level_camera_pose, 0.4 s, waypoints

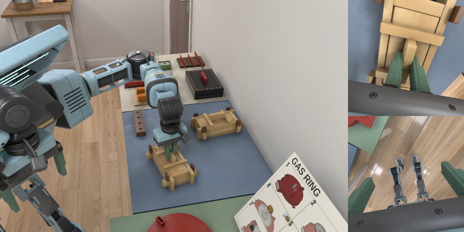R -295 529 455, 0 100 0, -58 0 -82, 110. L -16 803 844, 0 100 -1, -91 0 -42, 13. Base. Camera 878, 0 60 80, 100 0 0
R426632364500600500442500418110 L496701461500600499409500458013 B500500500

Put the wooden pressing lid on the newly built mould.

L496701461501600499409500458032
